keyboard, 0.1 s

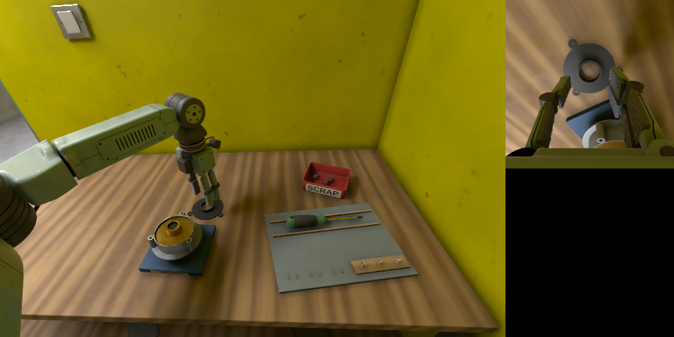R -164 448 515, 0 100 0, 80 0 -60, 54. Base. Camera 511, -3 58 81, 100 6 0

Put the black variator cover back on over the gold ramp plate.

> f9 w1
